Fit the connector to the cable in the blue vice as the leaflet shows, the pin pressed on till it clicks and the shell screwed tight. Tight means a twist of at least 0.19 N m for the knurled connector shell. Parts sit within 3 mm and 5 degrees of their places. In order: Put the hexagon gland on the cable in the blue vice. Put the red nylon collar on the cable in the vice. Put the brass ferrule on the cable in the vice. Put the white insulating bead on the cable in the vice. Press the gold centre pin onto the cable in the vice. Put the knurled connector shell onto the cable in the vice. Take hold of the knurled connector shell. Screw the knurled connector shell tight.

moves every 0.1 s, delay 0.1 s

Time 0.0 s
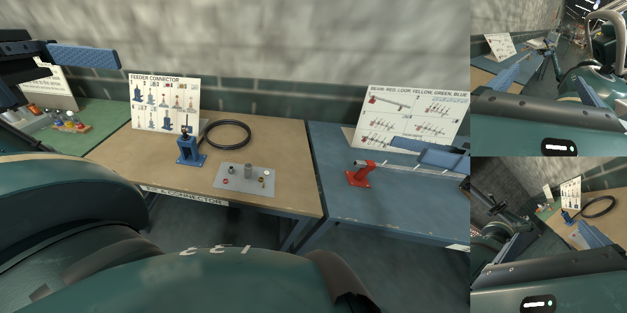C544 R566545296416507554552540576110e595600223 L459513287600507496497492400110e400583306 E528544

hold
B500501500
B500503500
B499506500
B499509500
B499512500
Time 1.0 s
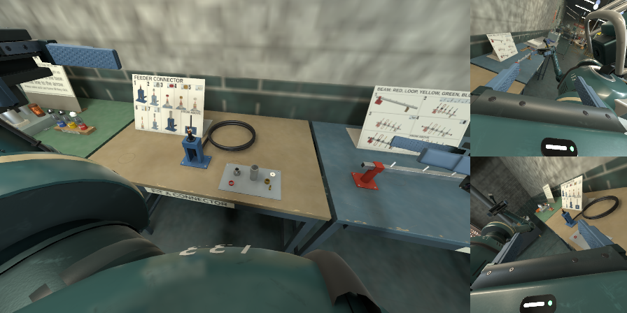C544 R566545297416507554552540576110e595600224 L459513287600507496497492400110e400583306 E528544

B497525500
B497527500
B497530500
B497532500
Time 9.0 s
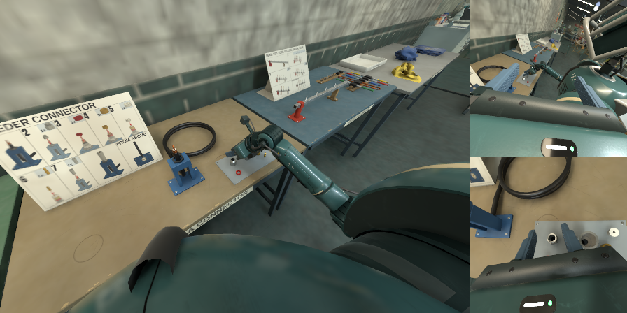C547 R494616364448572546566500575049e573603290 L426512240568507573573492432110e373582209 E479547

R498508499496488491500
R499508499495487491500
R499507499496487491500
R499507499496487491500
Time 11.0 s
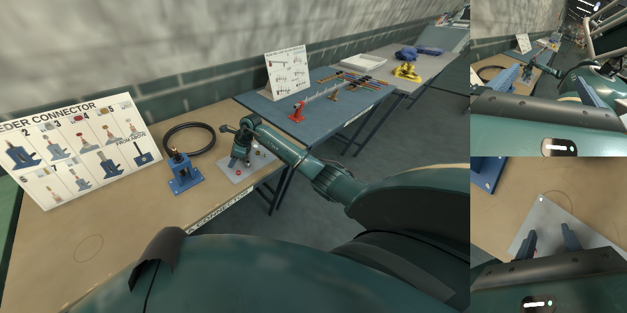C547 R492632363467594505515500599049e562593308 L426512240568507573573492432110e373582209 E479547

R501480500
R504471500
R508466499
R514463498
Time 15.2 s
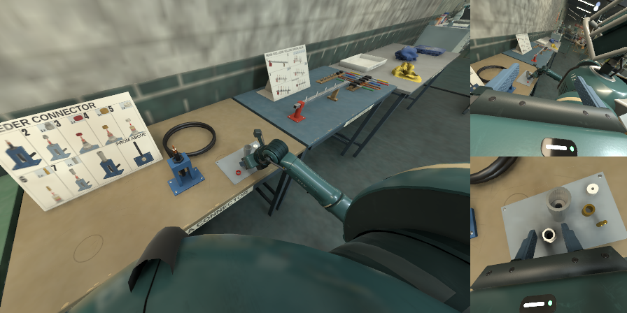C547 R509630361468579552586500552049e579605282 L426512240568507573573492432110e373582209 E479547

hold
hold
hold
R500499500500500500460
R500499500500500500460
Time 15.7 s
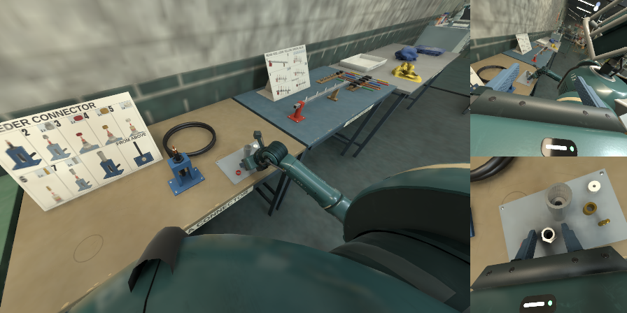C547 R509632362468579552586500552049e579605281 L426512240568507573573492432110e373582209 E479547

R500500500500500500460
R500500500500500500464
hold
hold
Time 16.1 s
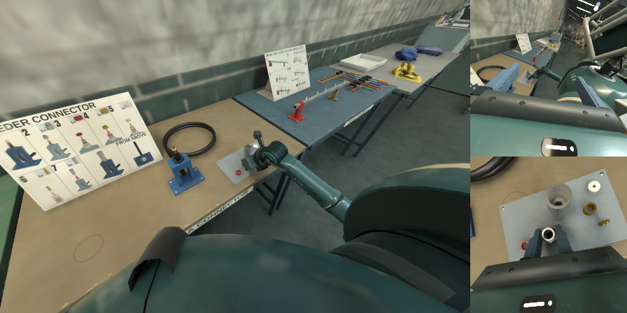C547 R509631361468579552586500552026e579605281 L426512240568507573573492432110e373582209 E479547

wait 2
R500492500
R500481500500498500500
R499470500500492500500e504492512
R498463499500486499500
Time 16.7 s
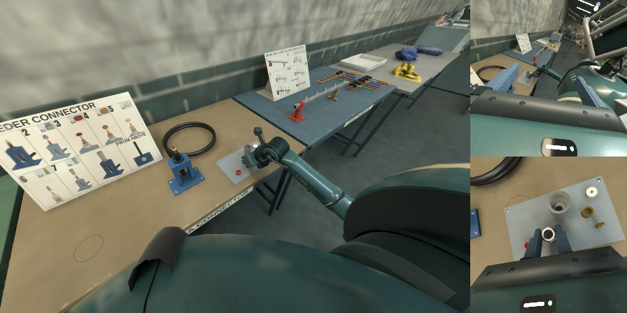C547 R509626361466579551584500554026e579604282 L426512240568507573573491432110e373582209 E479547

R496461498500484500500
R494461497500483500500
R488463495500482500500
R482465493500482500500
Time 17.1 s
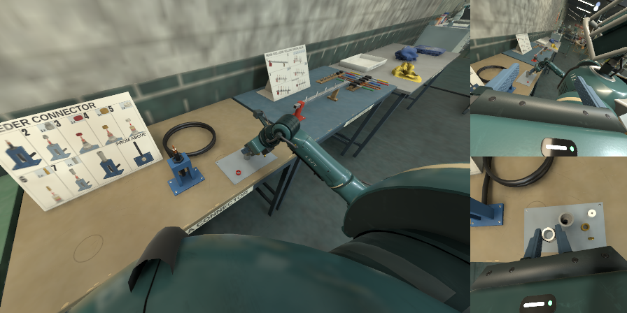C547 R507609360455579542568500573026e582598291 L426512240568507573573492432110e373582209 E479547

R475468491500483500500
R469469490500483500500
R465472488500483500500
R464474487500483500500e470492522
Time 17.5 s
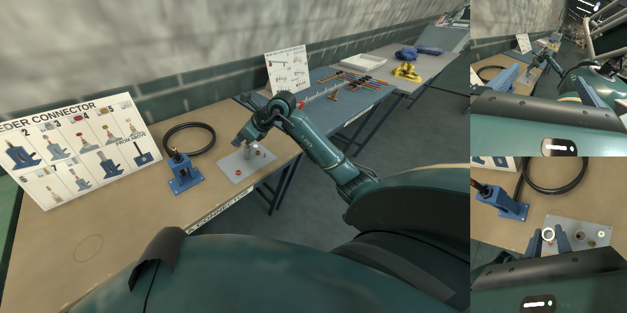C547 R495594356446579528546499589026e577592302 L426512240568507573573492432110e373582209 E479547

R462475487500482501500e467492521
R461477487500482501500e467489520
R462481487500483500500e467488518
R463484487500484500500
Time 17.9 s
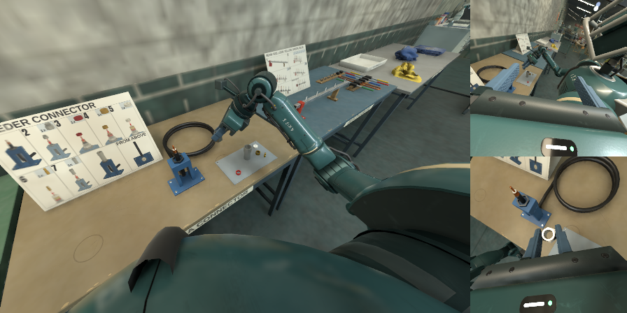C547 R478584351440579513520500598026e563588311 L426512240568507573573491432110e373582209 E479547

R464488486500484500500
R466491487500484500500
R471495490500487501500
R478497492500491501500
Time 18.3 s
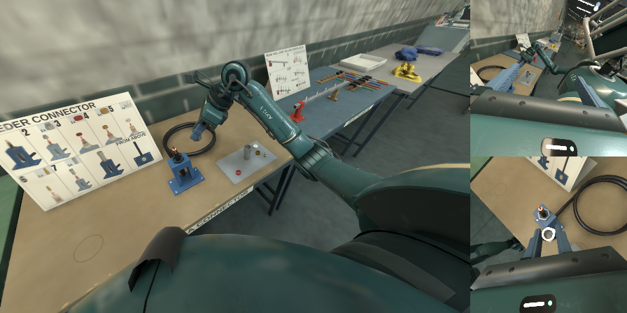C547 R462579345439579497496500600026e549582318 L426512240568507573573491432110e373582209 E479547

R489499496500495500500
R497499499
hold
hold
hold
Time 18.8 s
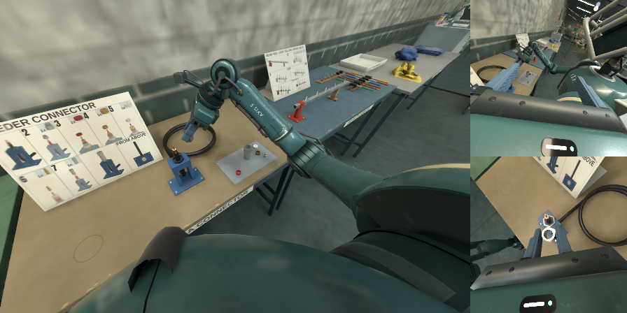C547 R458579344439579493490500599026e544580319 L426512240568507573573492432110e373582209 E479547

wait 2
R491502498
R481503497
R475504496499500500500e479500498
R473505495
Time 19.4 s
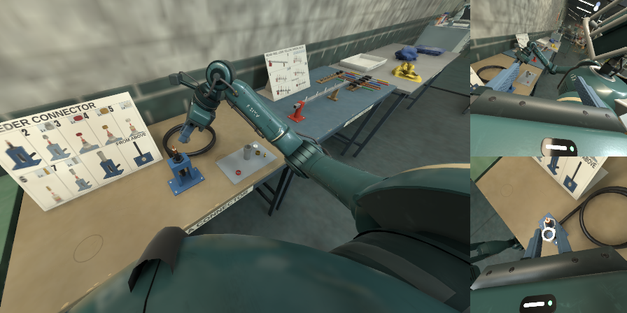C547 R454580343439579493489500599026e542580319 L426512240568507573573492432110e373582209 E479547

R479510495
R488515497
R495518499
R499518500
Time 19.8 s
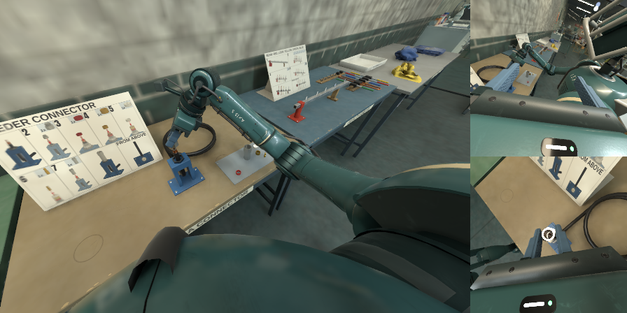C547 R445584341439579493490501599026e535581317 L426512240568507573573491432110e373582209 E479547

R500513500
R500508500
R500506500
R501506500
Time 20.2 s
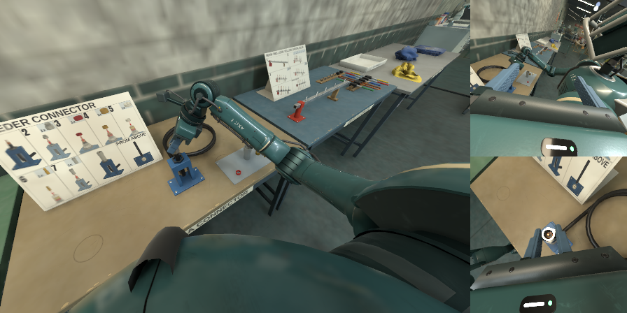C547 R445590341439579493490501599026e536584316 L426512240568507573573492432110e373582209 E479547

R500504500
R500501500
hold
hold
R500507500
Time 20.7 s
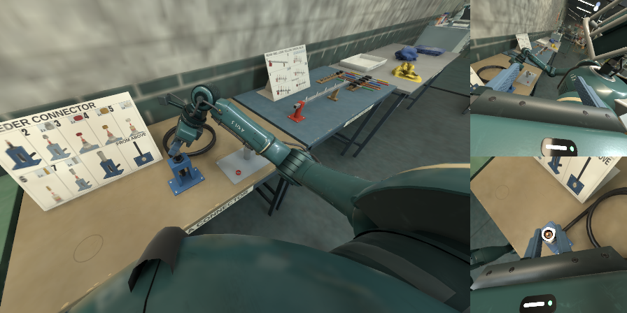C547 R445592341439579493490501599026e537585315 L426512240568507573573492432110e373582209 E479547

R500514500
R500514500
R500510500
R500508500
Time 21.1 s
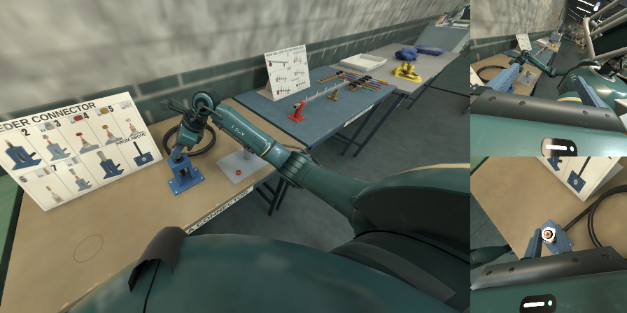C547 R445596341439579493490501599026e538586314 L426512240568507573573491432110e373582209 E479547

R500506500
R500506500
R500506500
hold
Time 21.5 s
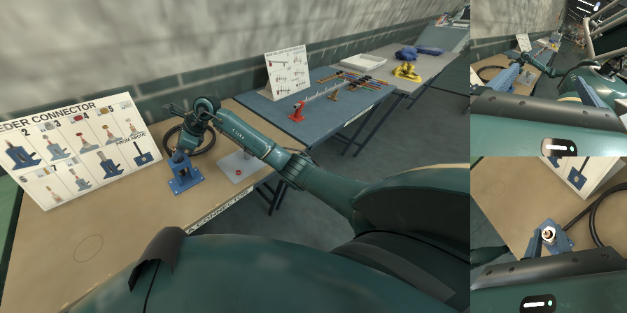C547 R445600341439579493490501599026e538588313 L426512240568507573573492432110e373582209 E479547

hold
hold
R500503500499500500522
hold
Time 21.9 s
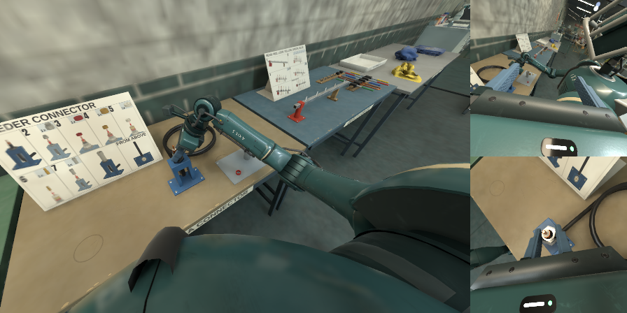C547 R445600341439579493490501599027e538588313 L426512240568507573573492432110e373582209 E479547

R500501500
hold
hold
hold
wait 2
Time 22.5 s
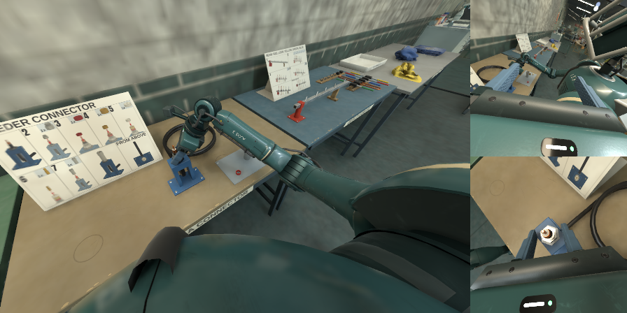C547 R445601341439579492490502599048e539588313 L426512240568507573573492432110e373582209 E479547

R505493501e501500500
R512486502e506499501
R520485503500501500500
R526490504500503500497
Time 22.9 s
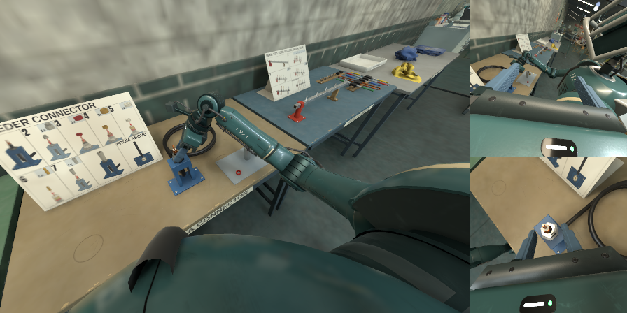C547 R448597342439579493490502599048e540588313 L426512240568507573573492432110e373582209 E479547

R532506506501508501500
R536521507501511502497
R537529507500512502500
R537531508500513502500e538519474
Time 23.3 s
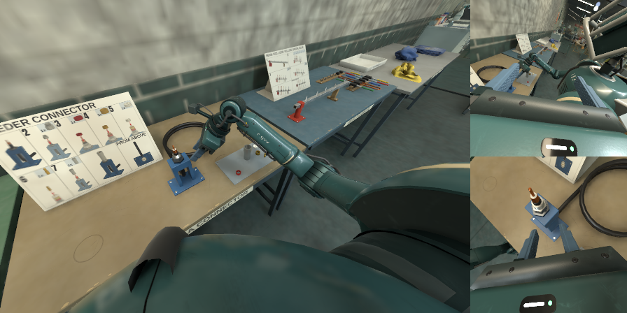C547 R463601344437578502503500600042e553592310 L426512240568507573573492432110e373582209 E479547

R537532508500513502500e536517472
R538531507501512502496e536513472
R539529507501512502500e535509472
R538527508500512502500e532506473
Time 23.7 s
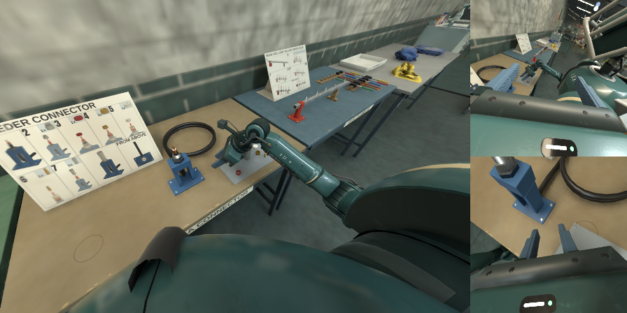C547 R480615347436575515522500598038e569599298 L426512240568507573573491432110e373582209 E479547

R536523508500511501500
R533518507501510501500
R527513505501509501500
R520509504500507501500
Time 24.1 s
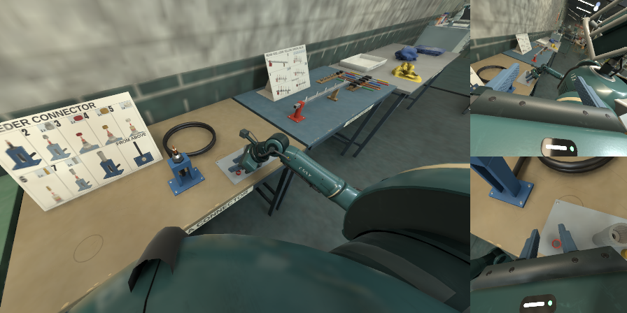C547 R495624350438574526538500593038e582600287 L426512240568507573573491432110e373582209 E479547

R510504502
R503502501
hold
hold
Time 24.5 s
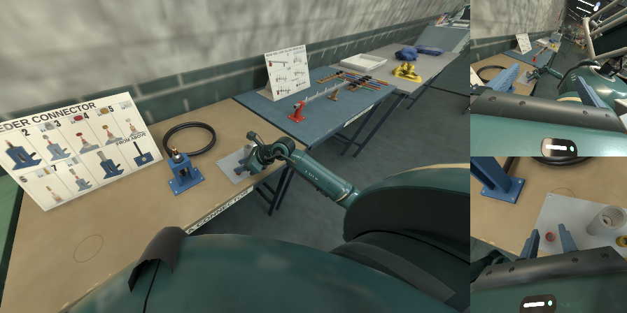C547 R499626351438573528542500591038e586600284 L426512240568507573573492432110e373582209 E479547

hold
R499505499
R498511499
R498514499
R499513500
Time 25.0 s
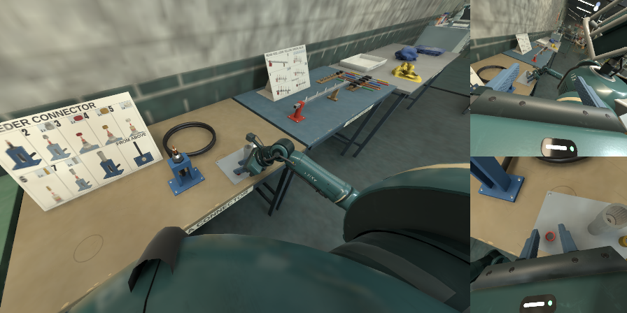C547 R499628351438573528542500591038e585600283 L426512240568507573573492432110e373582209 E479547

R500510500
R500508500
hold
hold
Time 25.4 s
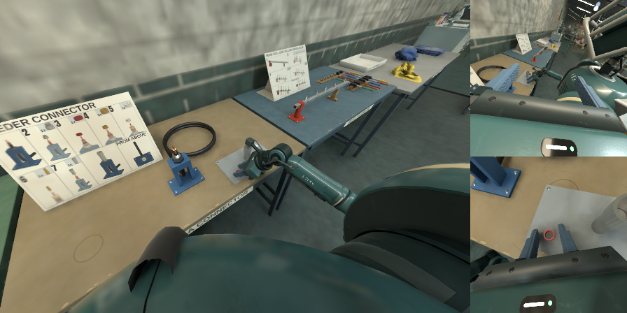C547 R499633351438573528542500591038e585601282 L426512240568507573573492432110e373582209 E479547

R500500500500500500462
hold
hold
hold
